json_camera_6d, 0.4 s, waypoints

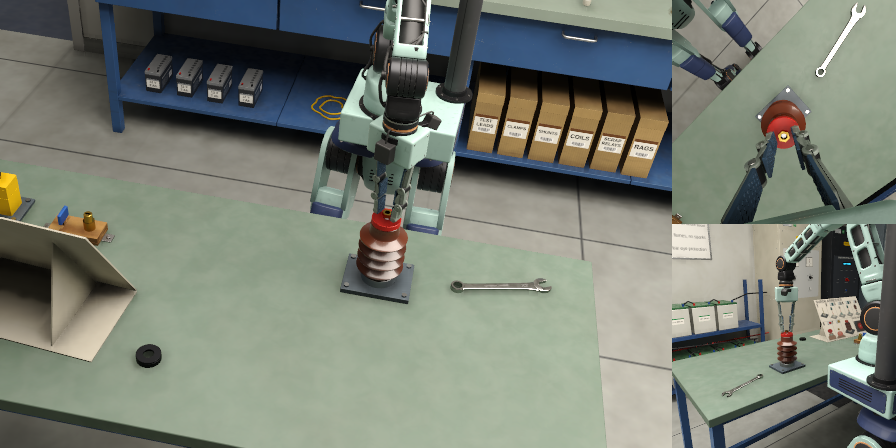R 101 -34 1627, -7 77 63, 79 43 -44, 28. Base. Camera 1205, 8 -76 -64
{"arm": {"position": [0.101, -0.034, 1.627], "rotation": [0.613, -0.464, 0.640, 0.787, 0.435, -0.439], "gripper": 0.028}, "base": [0.000, 0.000, 0.000]}

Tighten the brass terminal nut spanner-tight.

{"arm": {"position": [0.100, -0.034, 1.627], "rotation": [0.583, -0.480, 0.656, 0.809, 0.417, -0.414], "gripper": 0.014}, "base": [0.000, 0.000, 0.000]}
